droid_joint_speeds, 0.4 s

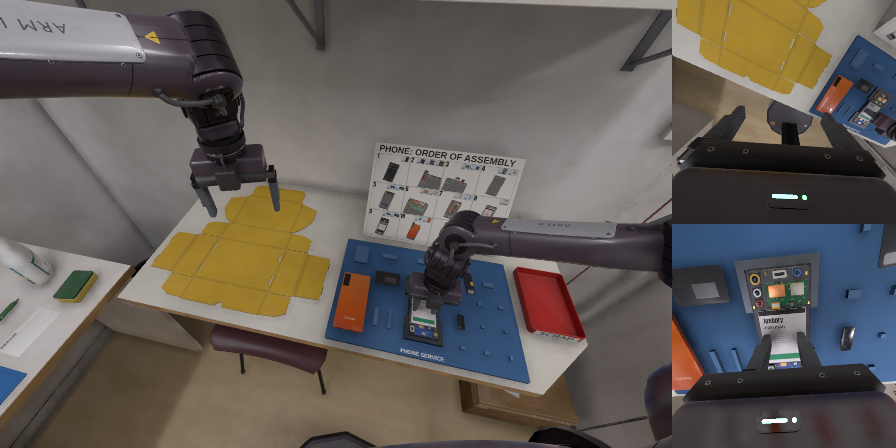R joints 81 56 -114 100 -60 -10 -28, 421 -283 34, 0 0 -100, -34 -94 0, 36. L joints 132 15 -132 87 -64 42 157, 534 113 339, 0 0 -100, 0 -100 0, 110. Torso joints 856. Base. Camera 128 -10 707, 67 -9 -73, -13 -99 0

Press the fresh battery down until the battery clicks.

[0.12, 0.14, 0.10, 0.18, -0.20, 0.02, 0.25, 0.67, 0.03, 0.05, 0.02, 0.08, 0.00, -0.03, 0.03, 0.00, 0.002, 0.001, 0.000, 0.003]
